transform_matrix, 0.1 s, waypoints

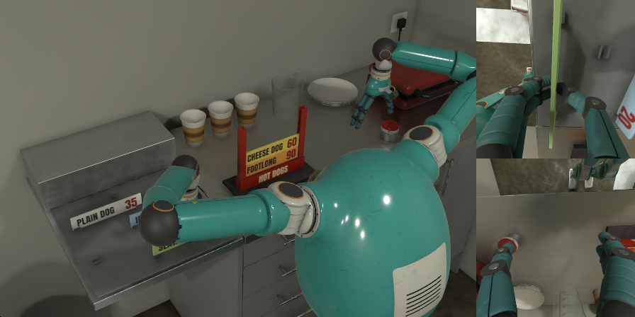R 329 -329 186, 0 0 -100, 0 100 0, 126, tips 0 -75 146, 12 74 147, -12 74 147. L 290 372 51, 0 0 -100, 100 -1 0, 0, tips 0 8 145, 12 -9 147, -12 -9 146. Base. Camera -779 887 1199, 68 -43 -60, -53 -85 0
right matrix: -1.000 -0.002 0.001 0.329 -0.002 1.000 0.001 -0.329 -0.001 0.001 -1.000 0.186; gripper: 0.126; thumb: 0.000 -0.075 0.146; index: 0.012 0.074 0.147; middle: -0.012 0.074 0.147
left matrix: 0.011 1.000 0.000 0.290 1.000 -0.011 0.003 0.372 0.003 0.000 -1.000 0.051; gripper: 0.000; thumb: 0.000 0.008 0.145; index: 0.012 -0.009 0.147; middle: -0.012 -0.009 0.146
base: 0.000 0.000 0.000

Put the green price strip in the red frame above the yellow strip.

right matrix: -1.000 0.000 0.002 0.329 0.000 1.000 0.000 -0.329 -0.002 0.000 -1.000 0.186
left matrix: 0.009 1.000 -0.002 0.297 1.000 -0.009 0.009 0.363 0.009 -0.002 -1.000 0.111; thumb: 0.000 -0.014 0.133; index: 0.012 0.010 0.138; middle: -0.012 0.008 0.138
base: -0.001 0.000 0.000
